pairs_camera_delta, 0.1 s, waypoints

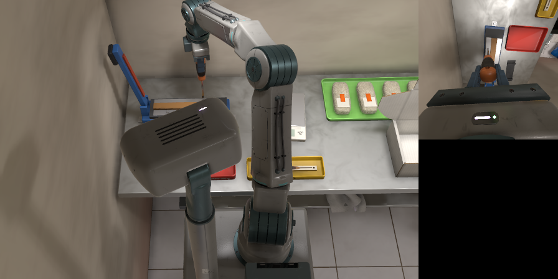R -29 -235 1575, 2 54 84, 17 83 -54, 31. Base. Camera 2315, -3 -54 -84

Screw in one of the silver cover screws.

position x=+1 y=+1 z=+0 rotation rx=-1.6 ry=-26.4 rz=-41.2 grip=-9 | base forward=+0 left=+0 turn_left=+0.0
